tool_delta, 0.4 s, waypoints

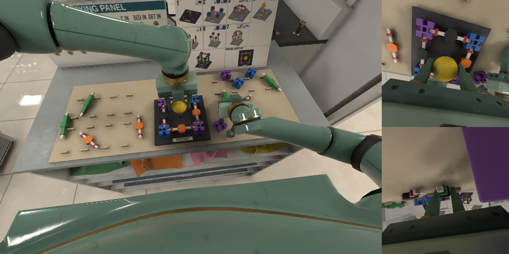R 147 482 386, -6 57 82, -100 1 -8, 23. L -39 409 306, 0 100 1, 99 0 13, 54. Base. Camera 1388, 0 88 48, 100 0 0

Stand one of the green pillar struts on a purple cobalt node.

R494500496500500500477 L500499492500500500510 B500500500
